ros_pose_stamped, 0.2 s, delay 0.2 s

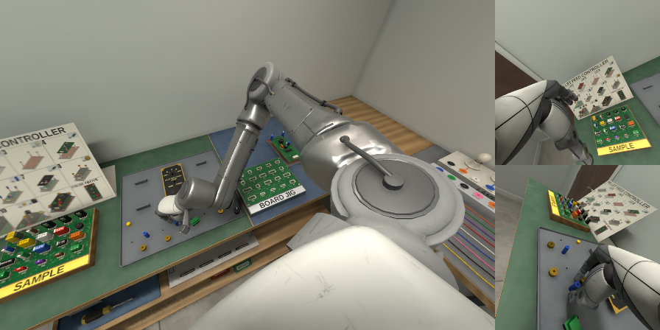R 486 -27 26, 3 3 -100, 78 62 4, 10, tips 15 32 134, 16 69 136, 7 47 80, -10 43 71. L 579 346 417, 0 0 -100, -100 0 0, 104, tips 9 10 133, 25 -112 135, 6 -113 135, -11 -113 131. Base. Head -39 48. Camera 117 -48 637, 51 -42 -75, -63 -77 0
right_pose: {position: {x: 0.4864, y: -0.0269, z: 0.0263}, orientation: {x: 0.436, y: 0.900, z: 0.020, w: 0.006}}
right_gripper: {position: 0.0102}
right_thumb: {thumb_x: 0.0154, thumb_y: 0.0317, thumb_z: 0.1343}
right_index: {index_x: 0.0164, index_y: 0.0693, index_z: 0.1357}
right_middle: {middle_x: 0.0070, middle_y: 0.0468, middle_z: 0.0799}
right_ring: {ring_x: -0.0105, ring_y: 0.0431, ring_z: 0.0709}
left_pose: {position: {x: 0.5794, y: 0.3463, z: 0.4171}, orientation: {x: 0.707, y: -0.707, z: 0.000, w: 0.002}}
left_gripper: {position: 0.1037}
left_thumb: {thumb_x: 0.0088, thumb_y: 0.0099, thumb_z: 0.1331}
left_index: {index_x: 0.0249, index_y: -0.1125, index_z: 0.1348}
left_middle: {middle_x: 0.0065, middle_y: -0.1126, middle_z: 0.1353}
left_ring: {ring_x: -0.0114, ring_y: -0.1133, ring_z: 0.1313}
base: {forward: 0.0000, left: 0.0000, turn_left: 0.000}
head: {pan: -0.686, tilt: 0.844}

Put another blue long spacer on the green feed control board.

right_pose: {position: {x: 0.4864, y: -0.0267, z: 0.0262}, orientation: {x: 0.436, y: 0.900, z: 0.019, w: 0.006}}
right_gripper: {position: 0.0000}
right_thumb: {thumb_x: 0.0169, thumb_y: 0.0389, thumb_z: 0.1343}
right_index: {index_x: 0.0179, index_y: 0.0597, index_z: 0.1359}
right_middle: {middle_x: 0.0067, middle_y: 0.0473, middle_z: 0.0795}
right_ring: {ring_x: -0.0105, ring_y: 0.0434, ring_z: 0.0704}
left_pose: {position: {x: 0.5794, y: 0.3465, z: 0.4168}, orientation: {x: 0.707, y: -0.707, z: 0.000, w: 0.002}}
head: {pan: -0.684, tilt: 0.844}
